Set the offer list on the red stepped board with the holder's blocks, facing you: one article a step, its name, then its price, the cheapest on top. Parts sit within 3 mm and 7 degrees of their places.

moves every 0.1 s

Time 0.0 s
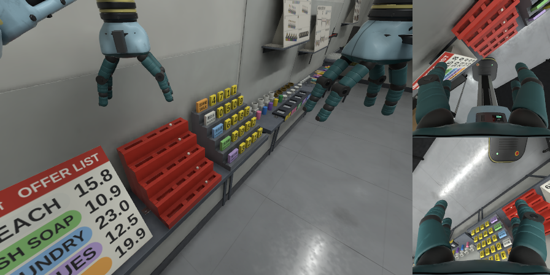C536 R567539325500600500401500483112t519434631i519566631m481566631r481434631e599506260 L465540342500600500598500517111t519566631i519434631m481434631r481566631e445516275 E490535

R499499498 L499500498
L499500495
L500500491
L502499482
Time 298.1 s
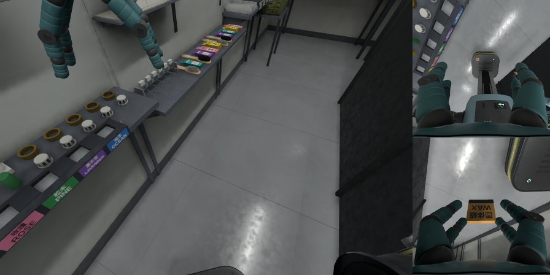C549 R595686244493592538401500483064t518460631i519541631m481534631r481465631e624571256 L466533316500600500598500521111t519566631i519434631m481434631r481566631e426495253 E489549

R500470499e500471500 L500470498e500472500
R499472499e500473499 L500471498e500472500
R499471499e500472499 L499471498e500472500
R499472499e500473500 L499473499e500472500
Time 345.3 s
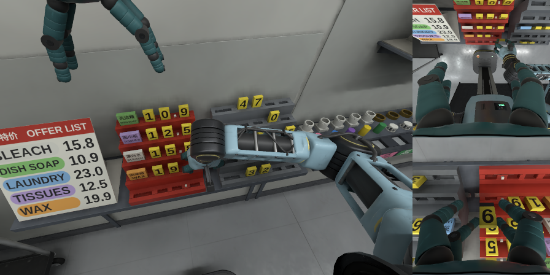C549 R497620326493592538402501480059t518462631i519537631m481534631r481491631e576583306 L467535315500600500598500521111t519566631i519434631m481434631r481566631e426495252 E489549

R487525512
R495520508
R499512503
hold
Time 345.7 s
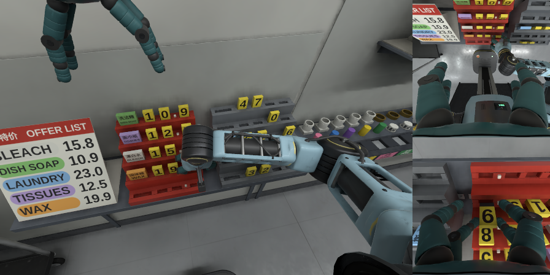C549 R493627329492592538402500480059t518462631i519537631m481534631r481491631e573585305 L467535315500600500598500521111t519566631i519434631m481434631r481566631e426495252 E489549

R501502500
hold
hold
hold
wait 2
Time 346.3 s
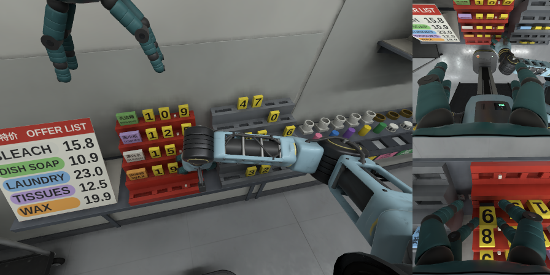C549 R494628330492592538402500480059t518462631i519537631m481534631r481491631e574586305 L467535315500600500598500521111t519566631i519434631m481434631r481566631e426495252 E489549

R501500499
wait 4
R500500499
R500501499
R500503499
R500505499
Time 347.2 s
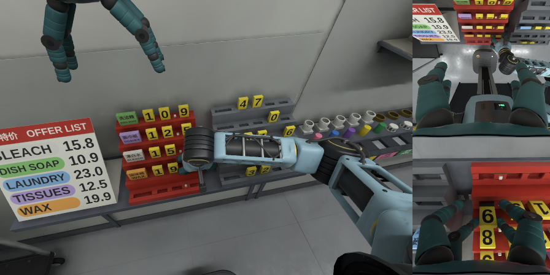C549 R494628330492592538402500480059t518462631i519537631m481534631r481491631e574586305 L467535315500600500598500521111t519566631i519434631m481434631r481566631e426495252 E489549

R500507499
R500507499
R500507499
R500507499
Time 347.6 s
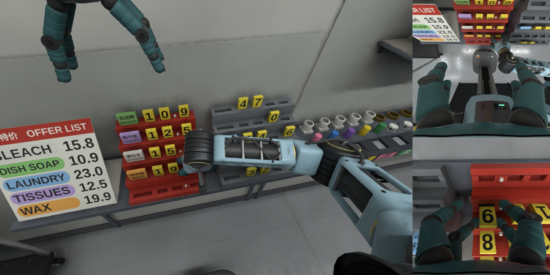C549 R494631330492592538402500480059t518462631i519537631m481534631r481491631e574587304 L467535315500600500598500521111t519566631i519434631m481434631r481566631e426495252 E489549

R500507499
R500505499
hold
hold
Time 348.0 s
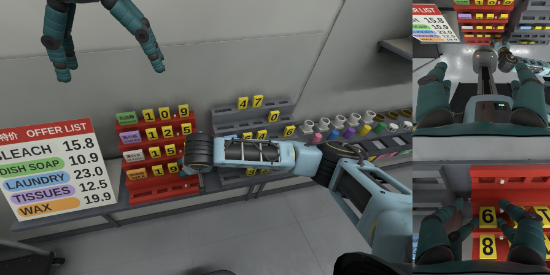C549 R494632330492592538402500480059t518462631i519537631m481534631r481491631e574587304 L467535315500600500598500521111t519566631i519434631m481434631r481566631e426495252 E489549

hold
Rm500506500r500493500
Rm500509500r500494499
Rm500513499r500494499
Rm500508500r500495500
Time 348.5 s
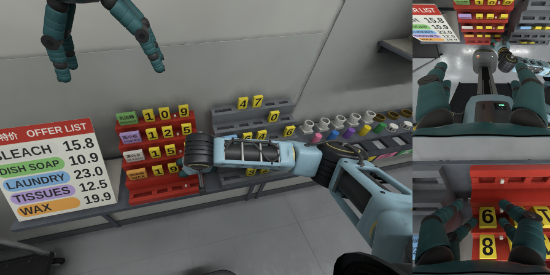C549 R494633330492592538402500480059t518462631i519537631m481543631r481485631e574587304 L467535315500600500598500521111t519566631i519434631m481434631r481566631e426495252 E489549

Rm500499500r500498500
Rm500495500
Rr500501500
hold
Rm500498500
